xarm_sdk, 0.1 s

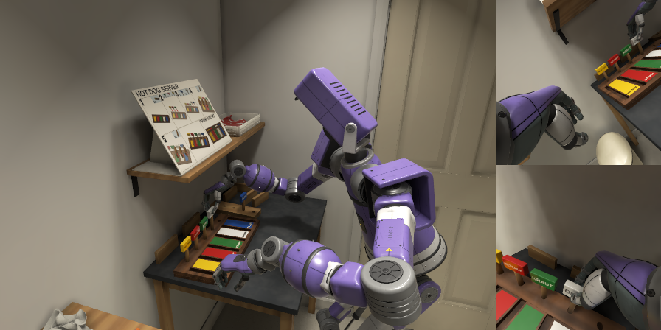R 566 -353 125, 12 31 -94, 94 -34 1, 9, tips 14 35 125, 21 59 126, 4 59 126, -13 57 122. L 505 147 142, 22 -13 -97, -84 48 -26, 25, tips 15 -27 124, 21 -67 125, 4 -67 126, -13 -67 122. Base. Camera 523 907 792, -9 -94 -34, -99 11 -2
right.set_servo_cartesian([566.4, -352.7, 125.2, 179.4, -19.7, 70.4])
right.set_gripper_position(83)
right.move_thumb(14.3, 35.0, 124.5)
right.move_index(20.5, 59.4, 125.7)
right.move_middle(4.3, 59.2, 125.9)
right.move_ring(-12.6, 57.2, 121.8)
left.set_servo_cartesian([504.7, 146.8, 142.5, -165.0, -0.3, -120.1])
left.set_gripper_position(220)
left.move_thumb(14.9, -26.8, 124.3)
left.move_index(21.2, -66.7, 125.3)
left.move_middle(3.6, -66.5, 125.6)
left.move_ring(-12.7, -67.0, 121.7)
base.move(0.0, 0.0, 0.0)

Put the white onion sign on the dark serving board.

right.set_servo_cartesian([566.4, -352.7, 121.3, 179.4, -19.7, 70.4])
right.set_gripper_position(0)
right.move_thumb(13.0, 50.9, 119.2)
right.move_index(20.2, 49.3, 122.4)
right.move_middle(4.4, 56.2, 124.6)
right.move_ring(-12.2, 54.0, 120.5)
left.set_gripper_position(223)
left.move_thumb(14.9, -26.6, 124.3)
left.move_index(21.2, -66.2, 125.1)
left.move_middle(3.7, -66.4, 125.5)
base.move(0.0, -0.1, 0.0)
